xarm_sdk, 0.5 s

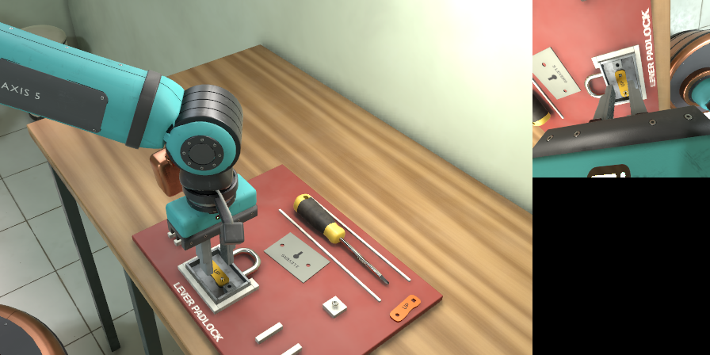R 445 -404 47, 0 0 -100, -98 19 0, 23. Camera 117 -820 641, 55 53 -64, 69 -72 0
arm.set_servo_cartesian([444.6, -403.9, 46.6, 179.8, 0.0, -101.0])
arm.set_gripper_position(176)

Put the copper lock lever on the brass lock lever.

arm.set_servo_cartesian([511.2, -514.5, 68.8, 180.0, 0.0, -141.1])
